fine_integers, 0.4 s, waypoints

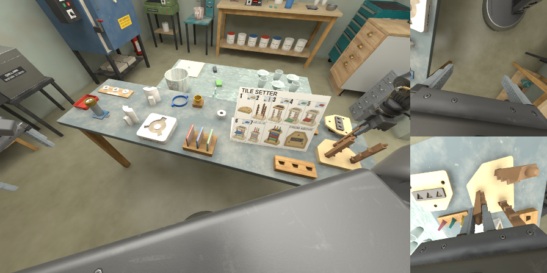R 323 -819 160, 1 1 -100, -85 53 -1, 16. L 380 380 345, 0 0 -100, -94 35 0, 110. Base. Camera 120 -19 671, 56 -15 -81, -25 -97 0
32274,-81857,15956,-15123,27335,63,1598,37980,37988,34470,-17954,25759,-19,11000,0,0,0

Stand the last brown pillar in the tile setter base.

32304,-81846,15832,-15136,27350,60,2981,37991,37999,34461,-17956,25760,-19,11000,2,0,1
